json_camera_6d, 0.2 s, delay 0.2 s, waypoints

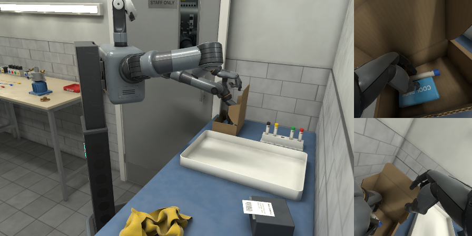R 303 -149 1381, 30 87 39, 94 -19 -29, 26, tips 17 17 124, 26 75 125, 6 43 75, -13 40 66. L 332 25 1541, -13 96 24, -96 -18 23, 13, tips 17 -26 123, 25 -67 125, 6 -44 75, -13 -40 66. Base. Camera 639, 2 -92 -38
{"right": {"position": [0.303, -0.149, 1.381], "rotation": [0.180, -0.450, 0.875, 0.937, -0.193, -0.291], "gripper": 0.026, "thumb": [0.017, 0.017, 0.124], "index": [0.026, 0.075, 0.125], "middle": [0.006, 0.043, 0.075], "ring": [-0.013, 0.040, 0.066]}, "left": {"position": [0.332, 0.025, 1.541], "rotation": [-0.262, 0.205, -0.943, -0.957, -0.185, 0.226], "gripper": 0.013, "thumb": [0.017, -0.026, 0.123], "index": [0.025, -0.067, 0.125], "middle": [0.006, -0.044, 0.075], "ring": [-0.013, -0.040, 0.066]}, "base": [0.000, 0.000, 0.000]}

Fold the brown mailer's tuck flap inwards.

{"right": {"position": [0.354, -0.171, 1.361], "rotation": [0.382, -0.386, 0.840, 0.894, -0.074, -0.441], "gripper": 0.024, "thumb": [0.017, 0.019, 0.124], "index": [0.026, 0.075, 0.125], "middle": [0.006, 0.043, 0.075], "ring": [-0.013, 0.040, 0.067]}, "left": {"position": [0.332, 0.032, 1.544], "rotation": [-0.262, 0.201, -0.944, -0.957, -0.182, 0.226], "gripper": 0.011, "thumb": [0.017, -0.027, 0.124], "index": [0.025, -0.067, 0.124], "middle": [0.006, -0.044, 0.075], "ring": [-0.013, -0.040, 0.067]}, "base": [0.000, 0.000, -0.001]}
